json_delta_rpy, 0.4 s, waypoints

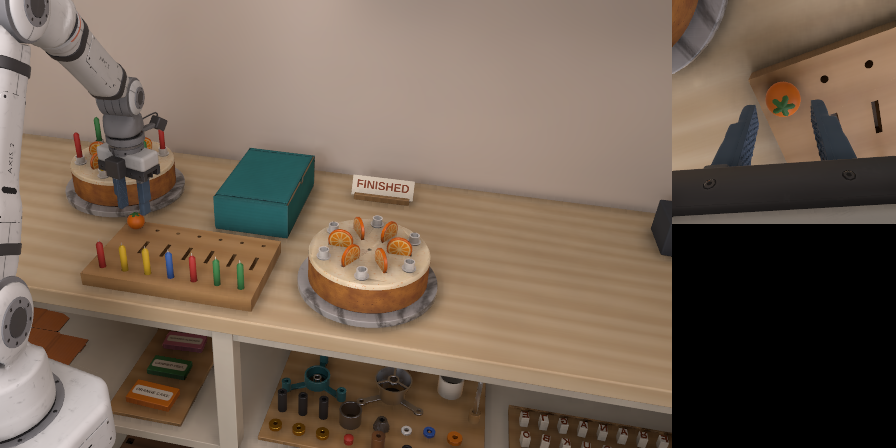R 527 123 79, -1 0 -100, -6 -100 0, 44. Base. Camera -398 -674 752, 80 32 -52, 39 -92 4

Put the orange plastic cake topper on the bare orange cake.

{"arm": {"position": {"x": 0.4, "y": 0.5, "z": -29.9}}}
